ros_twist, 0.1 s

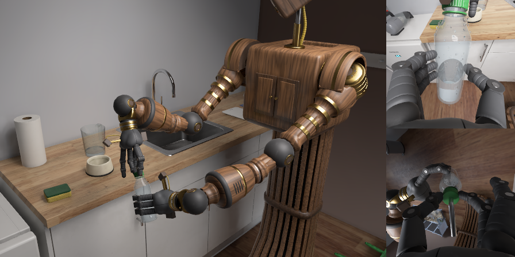R 690 -181 1122, 14 44 -88, -16 -87 -46, 25, tips 0 -22 144, 23 78 145, 0 21 145, -23 78 145. L 698 -130 1031, 11 -91 -39, -98 -4 -18, 49, tips 0 34 145, 23 -33 146, 0 -33 146, -23 -32 146. Camera 1291 687 1697, -66 -66 -37, -71 70 2

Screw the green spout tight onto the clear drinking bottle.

right_twist: {linear: {x: -0.002, y: -0.015, z: -0.001}, angular: {x: 0.09, y: 0.22, z: -0.44}}
right_gripper: {position: 0.010}
right_thumb: {thumb_x: 0.000, thumb_y: 0.000, thumb_z: 0.000}
right_index: {index_x: 0.000, index_y: 0.000, index_z: 0.000}
right_middle: {middle_x: 0.000, middle_y: 0.000, middle_z: 0.000}
right_ring: {ring_x: 0.000, ring_y: 0.000, ring_z: 0.000}
left_twist: {linear: {x: 0.005, y: -0.017, z: 0.000}, angular: {x: 0.00, y: 0.00, z: -0.01}}
left_gripper: {position: 0.034}
left_thumb: {thumb_x: 0.000, thumb_y: 0.000, thumb_z: 0.000}
left_index: {index_x: 0.000, index_y: 0.000, index_z: 0.000}
left_middle: {middle_x: 0.000, middle_y: 0.000, middle_z: 0.000}
left_ring: {ring_x: 0.000, ring_y: 0.000, ring_z: 0.000}
